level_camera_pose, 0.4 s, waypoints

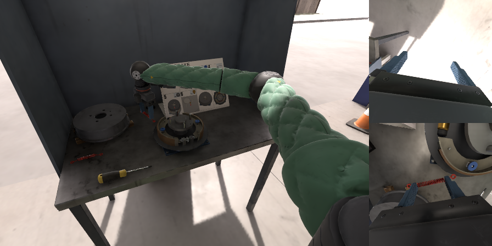R -183 476 735, 0 100 0, 67 0 -74, 69. L -698 306 76, 0 100 0, -88 0 -48, 110. Base. Head -29 36. Camera 1403, 0 59 81, 100 -1 0
R454619434500600500567500426069 L326576269500600500412500452110 B500500500 E500500

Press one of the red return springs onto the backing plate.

R468608436500600500596500473059 L325577269500600500412500452110 E501500
